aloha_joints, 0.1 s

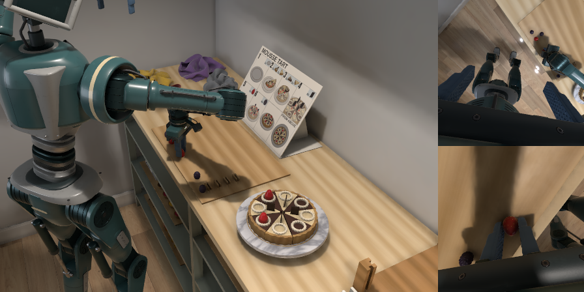R joints 71 61 -104 122 -114 71 -25, 333 -240 29, -1 -1 -100, -100 -4 1, 24. L joints 150 5 -109 75 -30 98 -117, 352 -18 520, 0 0 -100, 0 -100 0, 110. Torso joints 487. Base. Camera -751 -914 928, 74 36 -57, 43 -90 0
[2.623, 0.096, -1.908, 1.311, -0.523, 1.711, -2.040, 1.00, 1.247, 1.058, -1.807, 2.137, -1.998, 1.243, -0.440, 0.22, 0.487, 0.000, 0.000, 0.000]

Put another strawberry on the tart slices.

[2.624, 0.096, -1.908, 1.312, -0.523, 1.711, -2.039, 1.00, 1.281, 1.096, -1.786, 2.176, -1.959, 1.277, -0.457, 0.21, 0.487, 0.000, 0.000, 0.000]
